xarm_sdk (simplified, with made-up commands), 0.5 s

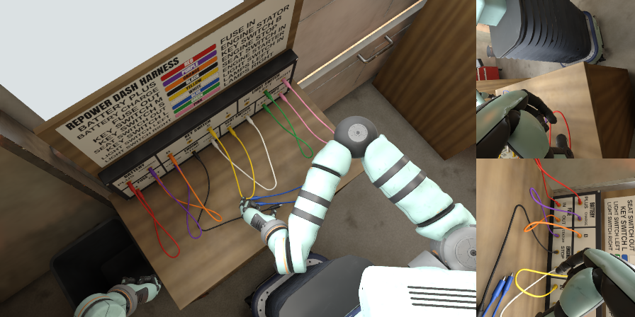R 419 8 113, 36 -50 -79, 86 51 6, 49, tips 13 -2 105, 13 81 105, 5 37 62. L 445 344 144, 60 3 -80, 52 74 42, 10, tips 14 -23 90, 14 -56 91, 5 -36 63. Base. Camera 302 155 1075, 25 -18 -95, -59 -81 0
right.set_servo_cartesian([418.7, 7.6, 112.5, 175.6, 37.9, 118.3])
right.set_gripper_position(517)
right.move_thumb(13.0, -2.5, 104.7)
right.move_index(12.5, 81.4, 105.2)
right.move_middle(5.3, 36.9, 62.2)
left.set_servo_cartesian([445.1, 343.7, 143.9, 152.2, 25.5, 132.0])
left.set_gripper_position(110)
left.move_thumb(14.3, -23.0, 90.3)
left.move_index(14.4, -55.6, 91.2)
left.move_middle(5.3, -36.4, 62.7)
base.move(0.0, 0.0, 0.0)

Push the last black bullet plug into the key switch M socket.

right.set_servo_cartesian([380.7, -10.7, 78.4, 188.1, 36.6, 96.6])
right.set_gripper_position(515)
right.move_thumb(13.3, -2.6, 104.4)
left.set_servo_cartesian([444.9, 344.1, 143.7, 152.2, 25.5, 132.0])
left.move_thumb(14.1, -23.3, 90.1)
left.move_index(13.9, -55.6, 91.2)
left.move_middle(5.0, -36.6, 62.6)
base.move(0.1, 0.0, 0.0)
